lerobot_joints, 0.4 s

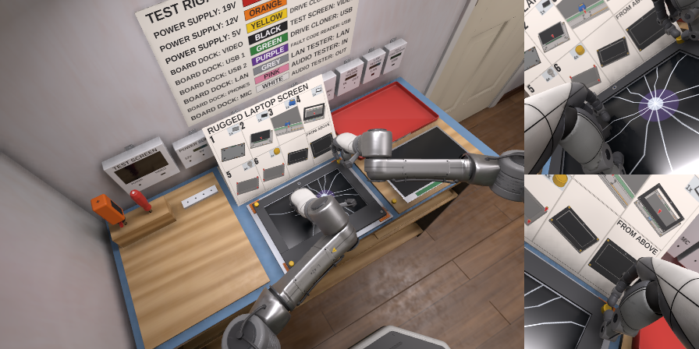R joints 59 36 -62 85 35 -69 63, 778 -138 839, 0 -1 -100, 100 0 0, 0, tips 18 39 123, 20 61 124, 7 49 68, -11 47 60. L joints 54 34 -65 103 26 -84 79, 677 65 830, 1 -1 -100, -100 -5 -1, 33, tips 14 -17 125, 16 -85 126, 6 -47 80, -11 -44 71. Torso joints 679. Base. Camera 335 300 1726, 51 -17 -85, -46 -88 -10
{"right_j1.pos": 58.8, "right_j2.pos": 36.0, "right_j3.pos": -62.2, "right_j4.pos": 85.2, "right_j5.pos": 35.2, "right_j6.pos": -68.9, "right_j7.pos": 63.2, "right_grip.pos": 0, "right_thumb_x.pos": 17.6, "right_thumb_y.pos": 38.7, "right_thumb_z.pos": 123.0, "right_index_x.pos": 20.3, "right_index_y.pos": 61.4, "right_index_z.pos": 124.2, "right_middle_x.pos": 7.3, "right_middle_y.pos": 49.0, "right_middle_z.pos": 67.9, "right_ring_x.pos": -10.9, "right_ring_y.pos": 46.9, "right_ring_z.pos": 59.9, "left_j1.pos": 54.1, "left_j2.pos": 33.6, "left_j3.pos": -65.2, "left_j4.pos": 103.5, "left_j5.pos": 25.6, "left_j6.pos": -83.5, "left_j7.pos": 79.4, "left_grip.pos": 32, "left_thumb_x.pos": 13.9, "left_thumb_y.pos": -16.8, "left_thumb_z.pos": 124.9, "left_index_x.pos": 16.2, "left_index_y.pos": -85.4, "left_index_z.pos": 125.9, "left_middle_x.pos": 6.4, "left_middle_y.pos": -47.0, "left_middle_z.pos": 80.1, "left_ring_x.pos": -10.7, "left_ring_y.pos": -43.5, "left_ring_z.pos": 71.1, "t1.pos": 678.7, "forward.pos": 0.0, "left.pos": 0.0, "turn_left.pos": 0.0}

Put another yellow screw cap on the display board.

{"right_j1.pos": 58.9, "right_j2.pos": 35.8, "right_j3.pos": -62.3, "right_j4.pos": 84.9, "right_j5.pos": 35.4, "right_j6.pos": -68.8, "right_j7.pos": 63.1, "right_grip.pos": 3, "right_thumb_x.pos": 17.4, "right_thumb_y.pos": 36.3, "right_thumb_z.pos": 123.3, "right_index_x.pos": 18.7, "right_index_y.pos": 63.4, "right_index_z.pos": 124.1, "right_middle_x.pos": 7.3, "right_middle_y.pos": 49.0, "right_middle_z.pos": 67.8, "right_ring_x.pos": -10.9, "right_ring_y.pos": 46.9, "right_ring_z.pos": 59.8, "left_j1.pos": 53.6, "left_j2.pos": 33.4, "left_j3.pos": -65.8, "left_j4.pos": 103.1, "left_j5.pos": 24.3, "left_j6.pos": -83.0, "left_j7.pos": 79.8, "left_grip.pos": 35, "left_thumb_x.pos": 12.9, "left_thumb_y.pos": -13.7, "left_thumb_z.pos": 125.9, "left_index_x.pos": 16.1, "left_index_y.pos": -85.4, "left_index_z.pos": 125.8, "left_middle_x.pos": 6.4, "left_middle_y.pos": -47.0, "left_middle_z.pos": 80.5, "left_ring_x.pos": -11.4, "left_ring_y.pos": -43.5, "left_ring_z.pos": 71.5, "t1.pos": 678.1, "forward.pos": 0.0, "left.pos": 0.1, "turn_left.pos": 0.0}
